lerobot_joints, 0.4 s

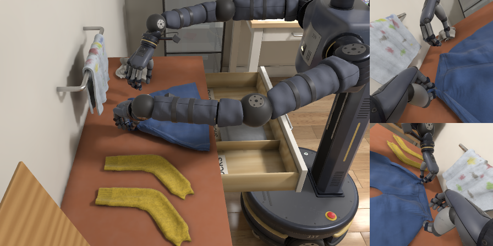R joints 85 10 -80 47 99 -55 -28, 711 10 834, 4 7 -100, 53 85 8, 39, tips 15 20 124, 21 74 125, 4 75 125, -12 75 121, -28 77 109. L joints 76 25 -69 38 110 -58 -59, 743 185 780, 11 -17 -98, -54 82 -20, 0, tips 15 -38 123, 21 -50 125, 4 -47 125, -13 -47 122, -28 -49 110. Torso joints 533. Base. Camera 573 1121 1550, -1 -77 -63, -100 1 0
{"right_j1.pos": 84.8, "right_j2.pos": 10.3, "right_j3.pos": -80.2, "right_j4.pos": 46.7, "right_j5.pos": 98.5, "right_j6.pos": -54.7, "right_j7.pos": -27.9, "right_grip.pos": 41, "right_thumb_x.pos": 15.0, "right_thumb_y.pos": 20.1, "right_thumb_z.pos": 124.1, "right_index_x.pos": 20.6, "right_index_y.pos": 74.1, "right_index_z.pos": 125.2, "right_middle_x.pos": 4.0, "right_middle_y.pos": 74.5, "right_middle_z.pos": 125.3, "right_ring_x.pos": -12.4, "right_ring_y.pos": 74.7, "right_ring_z.pos": 121.1, "right_little_x.pos": -27.5, "right_little_y.pos": 77.1, "right_little_z.pos": 109.3, "left_j1.pos": 75.6, "left_j2.pos": 25.2, "left_j3.pos": -68.8, "left_j4.pos": 37.7, "left_j5.pos": 110.4, "left_j6.pos": -57.5, "left_j7.pos": -58.7, "left_grip.pos": 0, "left_thumb_x.pos": 15.2, "left_thumb_y.pos": -37.6, "left_thumb_z.pos": 123.2, "left_index_x.pos": 21.4, "left_index_y.pos": -49.7, "left_index_z.pos": 125.5, "left_middle_x.pos": 3.5, "left_middle_y.pos": -46.6, "left_middle_z.pos": 125.3, "left_ring_x.pos": -12.8, "left_ring_y.pos": -46.7, "left_ring_z.pos": 121.7, "left_little_x.pos": -28.0, "left_little_y.pos": -48.8, "left_little_z.pos": 109.7, "t1.pos": 533.1, "forward.pos": 0.0, "left.pos": 0.0, "turn_left.pos": 0.0}

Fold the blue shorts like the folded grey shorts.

{"right_j1.pos": 87.2, "right_j2.pos": 15.5, "right_j3.pos": -83.1, "right_j4.pos": 68.1, "right_j5.pos": 95.1, "right_j6.pos": -57.3, "right_j7.pos": -16.0, "right_grip.pos": 41, "right_thumb_x.pos": 15.1, "right_thumb_y.pos": 19.5, "right_thumb_z.pos": 124.2, "right_index_x.pos": 20.6, "right_index_y.pos": 74.1, "right_index_z.pos": 125.2, "right_middle_x.pos": 4.0, "right_middle_y.pos": 74.4, "right_middle_z.pos": 125.3, "right_ring_x.pos": -12.5, "right_ring_y.pos": 74.5, "right_ring_z.pos": 121.1, "right_little_x.pos": -28.0, "right_little_y.pos": 77.5, "right_little_z.pos": 109.6, "left_j1.pos": 75.7, "left_j2.pos": 25.2, "left_j3.pos": -68.8, "left_j4.pos": 37.7, "left_j5.pos": 110.4, "left_j6.pos": -57.6, "left_j7.pos": -58.6, "left_grip.pos": 0, "left_thumb_x.pos": 20.6, "left_thumb_y.pos": -74.6, "left_thumb_z.pos": 102.5, "left_index_x.pos": 17.4, "left_index_y.pos": -25.2, "left_index_z.pos": 112.0, "left_middle_x.pos": 5.7, "left_middle_y.pos": -35.9, "left_middle_z.pos": 118.8, "left_ring_x.pos": -12.8, "left_ring_y.pos": -47.4, "left_ring_z.pos": 121.7, "left_little_x.pos": -28.0, "left_little_y.pos": -48.8, "left_little_z.pos": 109.7, "t1.pos": 531.9, "forward.pos": 0.0, "left.pos": 0.0, "turn_left.pos": 0.0}
